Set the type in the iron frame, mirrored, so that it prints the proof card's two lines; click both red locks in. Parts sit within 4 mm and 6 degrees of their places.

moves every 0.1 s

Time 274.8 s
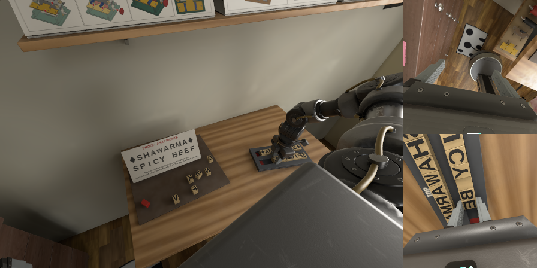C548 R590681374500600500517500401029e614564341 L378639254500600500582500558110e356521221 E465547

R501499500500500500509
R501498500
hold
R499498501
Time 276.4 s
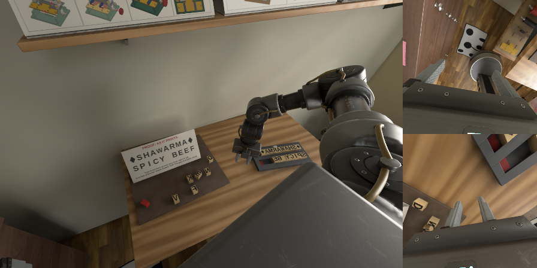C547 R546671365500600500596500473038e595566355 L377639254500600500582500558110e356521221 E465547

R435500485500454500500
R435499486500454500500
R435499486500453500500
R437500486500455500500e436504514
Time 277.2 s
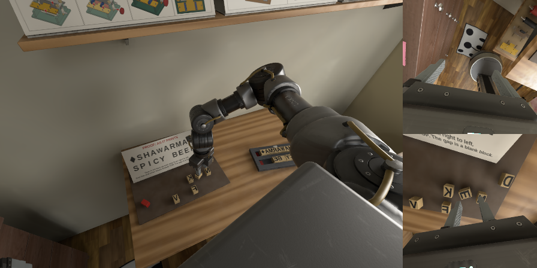C547 R497672354500600500559500581038e549570367 L378639254500600500582500558110e356521222 E465547

R486510497500489500500
R495510498
R500506500
R500502500
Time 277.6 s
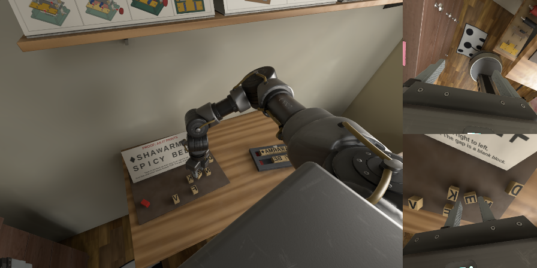C547 R495676354500600500553500585038e544573366 L378639254500600500582500558110e356521221 E465547

hold
hold
hold
R501507500500501500500
R502514501500502500500
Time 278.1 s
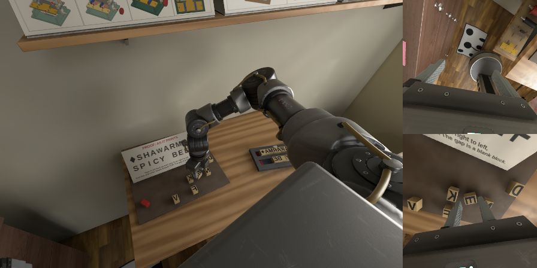C547 R495677354500600500554500584038e544573366 L378639254500600500582500558110e356521221 E465547

R502516501
R501512501
R500507500
R500503499500500500483
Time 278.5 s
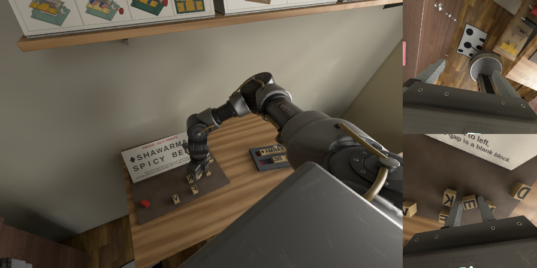C547 R495682354500600500555500583038e544577365 L378639254500600500582500558110e356521221 E465547

R500501500
R500501500
hold
hold
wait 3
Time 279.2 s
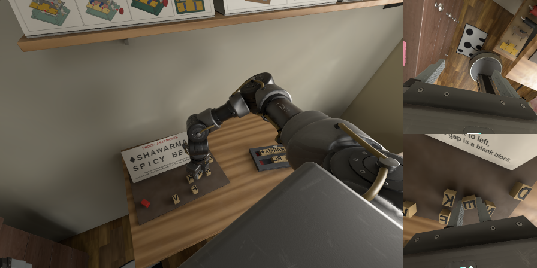C547 R495682354500600500555500583029e543577365 L378639254500600500582500558110e356521221 E465547

R500495500
R501488500
R502478501500502500500
R507472501500506500500
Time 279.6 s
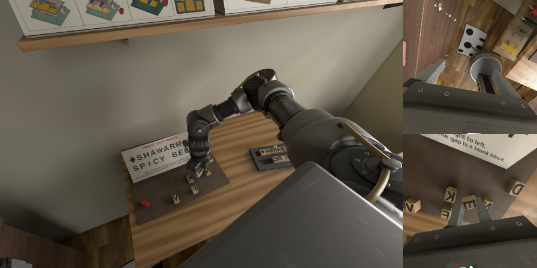C548 R495678354500600500556500583029e545574366 L378639254500600500582500558110e356521221 E465547

R521474505499517501500
R538481508498528501500
R552490511498539502500e560490496
R560496513498545502500
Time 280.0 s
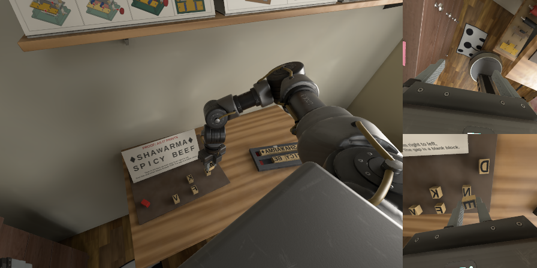C547 R509669357498600499581502558029e562569366 L378639254500600500582500558110e356521221 E465547

R563499514499548503500
R563500514499549503490
R563499514500549503500
R564500514500549502500
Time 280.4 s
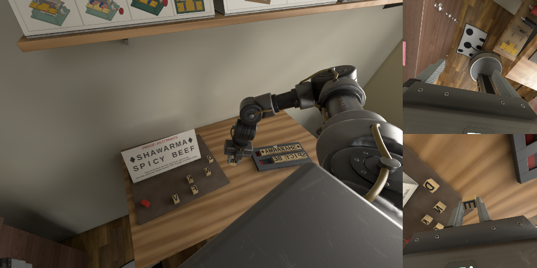C547 R534669363493600500599507492029e591567357 L378639254500600500582500558110e356521221 E465547

R562500514501548502500
R563500514501548502500
R563500514502548502500
R561500514502547502500
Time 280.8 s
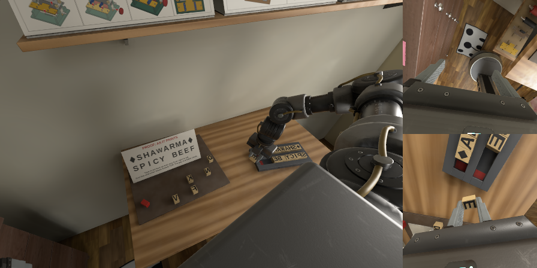C547 R563669369493599508566510425029e611563344 L377639254500600500582500558110e356521221 E465547

R556501512502543501500
R548502510502537501500
R536506508502528501500
R526508506502520500500
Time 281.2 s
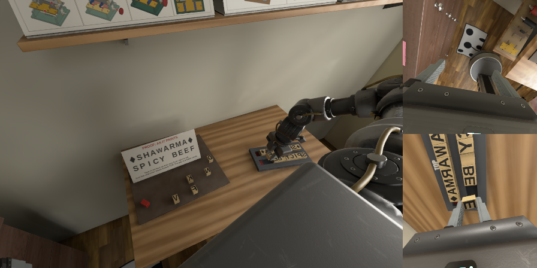C547 R580670373496599513527513405029e619560336 L377639254500600500582500558110e356521221 E465547

R514509503501511500500
R505509501
R500506500
R500502500500500499500
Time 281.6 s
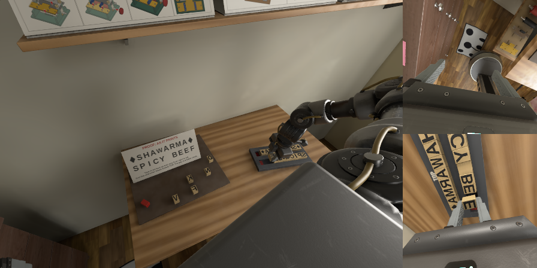C547 R584674373497599514517514402029e620561336 L378639254500600500582500558110e356521221 E465547

R500500500
R499500500500500500500
hold
hold
R500507500
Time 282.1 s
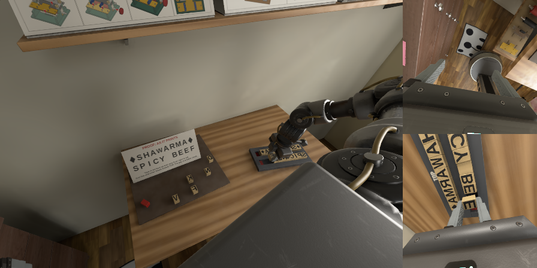C547 R584674374498599514517514402029e619561336 L378639254500600500582500558110e356521221 E465547

R500513499
R501513496
R502509494499500500500
R502507497493500499500e490504510
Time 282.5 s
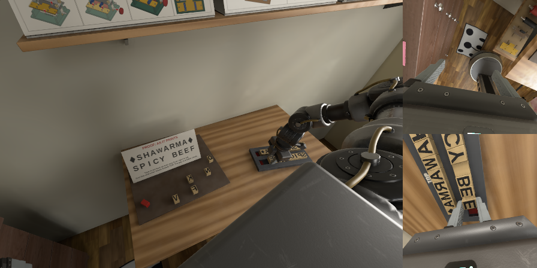C548 R584678372498599513517514402029e618563337 L378639254500600500582500558110e356521221 E465547

R502507501488500498500e482504518
R503508501489500498500e483506516
R503506501494500498500
R503502500498500499500
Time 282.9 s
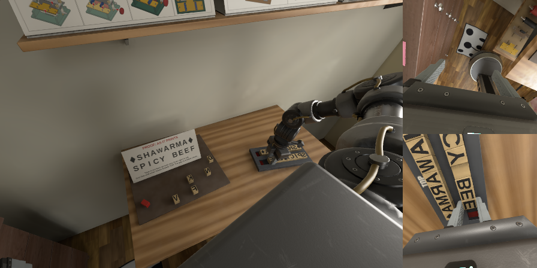C548 R585681373500600501517501401029e613565342 L378639254500600500582500558110e356521221 E465547

hold
R501499499
hold
R501500500499500500510
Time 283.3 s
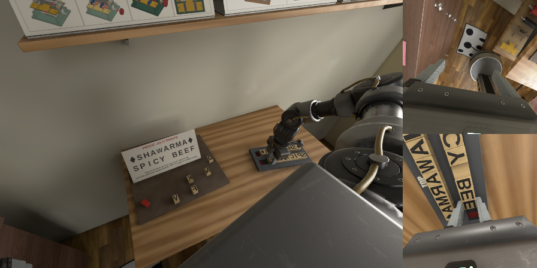C547 R585681373500600500517500401029e612565343 L378639254500600500582500558110e356521222 E465547

R501499500499500500509
hold
hold
R500498500
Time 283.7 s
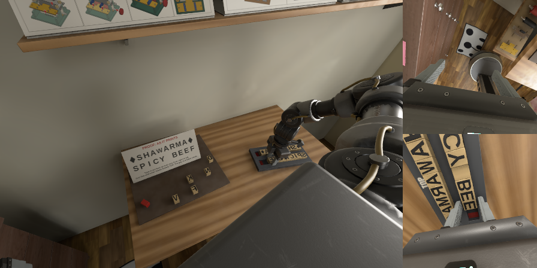C547 R585681373500600500517500401038e612565343 L377639254500600500582500558110e356521222 E465547

R499494500
R498488499
R492482497
R483479494501499500500
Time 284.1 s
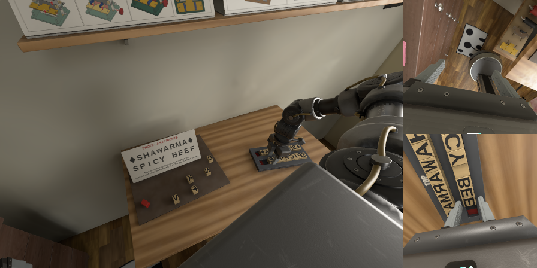C548 R584676373500600500517500401038e614563341 L378639254500600500582500558110e356521221 E465547

R467482487500497500500
R452489481500495500500
R441495477500494500500
R438499475500494500500
